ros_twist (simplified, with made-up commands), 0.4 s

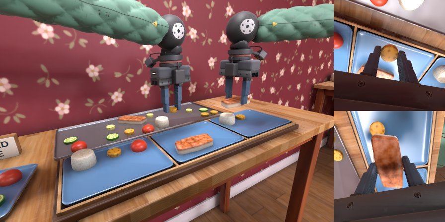R 568 -332 969, 0 0 -100, -100 -6 0, 47. L 634 -128 962, 0 0 -100, 9 -100 0, 32. Camera 194 133 1115, 83 -46 -31, -50 -87 -5

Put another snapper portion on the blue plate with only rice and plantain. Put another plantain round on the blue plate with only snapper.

right_twist: {linear: {x: -0.124, y: -0.036, z: -0.090}, angular: {x: 0.01, y: 0.01, z: -0.06}}
right_gripper: {position: 0.045}
left_twist: {linear: {x: -0.100, y: -0.070, z: -0.088}, angular: {x: 0.01, y: 0.00, z: 0.02}}
left_gripper: {position: 0.030}
